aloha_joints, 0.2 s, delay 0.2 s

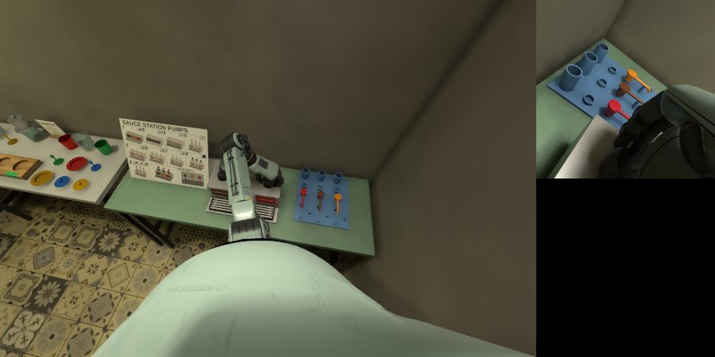R joints -4 29 69 -36 -110 104, 630 -85 134, 0 0 -100, -33 -95 0, 42, tips 17 25 148, 32 85 150, 8 88 150, -13 51 68. Torso joints 737. Base. Head -8 56. Camera 102 -10 945, 55 -8 -83, -14 -99 0
[-0.067, 0.501, 1.212, -0.635, -1.919, 1.810, 0.37, 0.017, 0.025, 0.148, 0.032, 0.085, 0.150, 0.008, 0.088, 0.150, -0.013, 0.051, 0.068, 0.737, 0.000, 0.000, 0.000, -0.141, 0.977]

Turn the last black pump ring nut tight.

[-0.059, 0.307, 1.517, -0.633, -1.653, 1.260, 0.44, 0.018, 0.021, 0.148, 0.032, 0.090, 0.150, 0.008, 0.092, 0.149, -0.013, 0.051, 0.068, 0.737, 0.000, 0.000, 0.000, -0.141, 0.977]
